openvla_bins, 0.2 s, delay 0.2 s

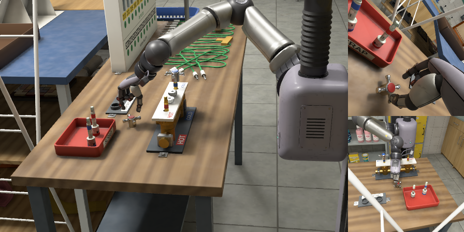R -128 -25 1497, 6 90 44, -90 -15 41, 23, tips 13 15 104, 13 65 106, 5 37 62, -8 34 55. Base. Camera 1495, -6 -89 -44

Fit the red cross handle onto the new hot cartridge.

129 140 133 128 127 128 74 128 128 128 128 128 128 128 128 128 128 128 128 128 128 128
